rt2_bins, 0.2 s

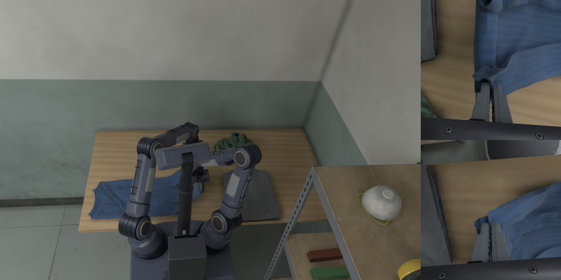R 311 -110 179, 0 -15 -99, 0 99 -15, 2. L 519 -107 178, 0 -15 -99, 0 99 -15, 3. Base. Camera -777 85 1603, 70 -14 -70, -13 -99 8

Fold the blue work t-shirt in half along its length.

0 127 136 133 122 128 128 255 128 135 133 122 128 128 255 128 128 128
